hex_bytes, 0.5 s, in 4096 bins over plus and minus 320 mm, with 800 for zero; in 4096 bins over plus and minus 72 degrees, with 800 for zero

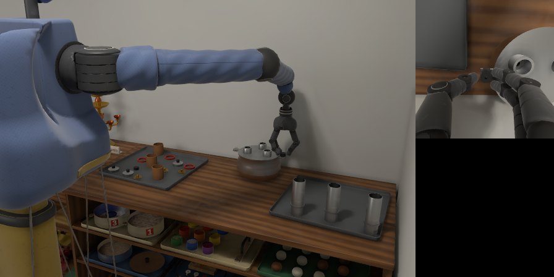R 361 681 1807, 1 100 0, -89 0 46, 27, tips 0 -25 177, 15 24 178, -15 24 178. Base. Camera 823, 0 32 95, 100 1 0

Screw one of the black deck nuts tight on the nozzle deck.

7F78077FE7F3805254D39800800800800800800800800800800800800
